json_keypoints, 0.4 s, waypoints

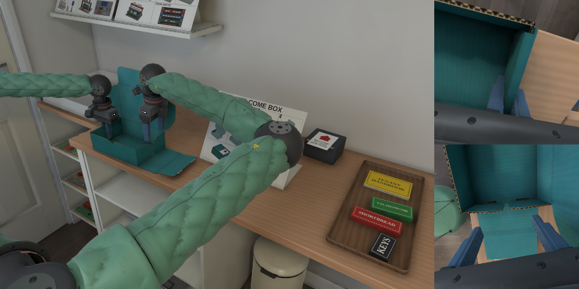R 738 118 115, 0 10 -99, 99 11 1, 78. L 742 371 31, 0 2 -100, 1 100 2, 9. Base. Camera -24 -576 661, 75 43 -51, 50 -87 1
{"right": {"points": [737.6, 105.5, 234.5, 689.0, 112.3, 114.6, 786.4, 123.5, 115.8]}, "left": {"points": [741.1, 368.6, 151.3, 741.9, 385.3, 31.5, 741.5, 356.3, 31.0]}, "base": [0.0, 0.0, 0.000]}

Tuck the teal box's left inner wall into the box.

{"right": {"points": [737.8, 30.1, 241.8, 730.3, 35.2, 121.7, 745.1, 48.6, 123.0]}, "left": {"points": [742.0, 367.8, 128.1, 742.6, 381.9, 8.3, 742.3, 357.8, 7.9]}, "base": [-0.1, 0.0, 0.001]}
